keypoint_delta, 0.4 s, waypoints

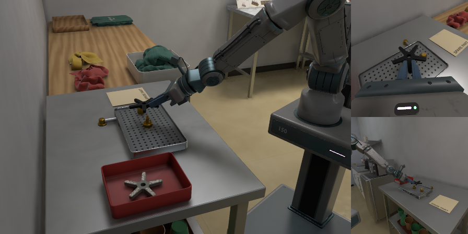R -72 465 951, -81 56 18, 22 0 98, 11. Camera 561, 0 48 88, 100 0 0

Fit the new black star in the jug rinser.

R513509468502500510497500489
